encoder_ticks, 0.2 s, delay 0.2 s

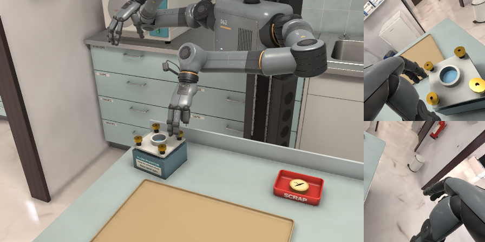R joints 39 71 -5 139 71 -104 58, 477 -225 1188, 1 0 -100, 100 0 1, 96, tips 17 -13 122, 29 106 123, 6 107 125, -18 107 121. L joints 73 67 -78 128 51 -93 114, 544 160 1001, 0 -2 -100, -82 -57 1, 78, tips 17 -1 124, 28 -95 125, 6 -96 125, -13 -41 67. Torso joints 666. Base. Camera 1141 962 1570, -53 -70 -49, -78 62 -3
2491,2859,1990,3626,2860,869,2710,96,17,-13,122,29,106,123,6,107,125,-18,107,121,2876,2811,1164,3505,2628,989,3344,78,17,-1,124,28,-95,125,6,-96,125,-13,-41,67,666,0,0,2048

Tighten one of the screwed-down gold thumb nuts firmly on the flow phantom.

2485,2859,1989,3630,2856,872,2711,96,17,-13,122,29,106,124,6,107,125,-18,107,121,2996,2664,1092,3344,2878,796,3769,50,17,-16,124,27,-80,125,6,-79,125,-13,-40,66,669,0,0,2048
